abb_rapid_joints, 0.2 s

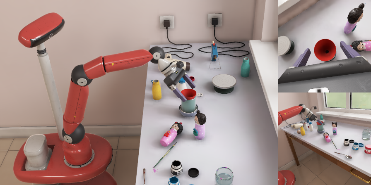R joints 19 12 29 74 -30 60 -143, 647 -32 885, 61 -27 -74, -39 -92 0, 100. Torso joints 186. Camera 618 -1492 1942, -11 81 -58, 99 7 -8
MoveAbsJ [19.3,12.0,28.6,74.4,-29.7,59.8,-143.0], vmax, fine, tool0;
g_MoveTo 100.2;
Set_torso [185.6];

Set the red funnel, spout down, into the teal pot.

MoveAbsJ [19.1,11.8,28.8,73.1,-29.4,61.4,-143.6], vmax, fine, tool0;
g_MoveTo 110.0;
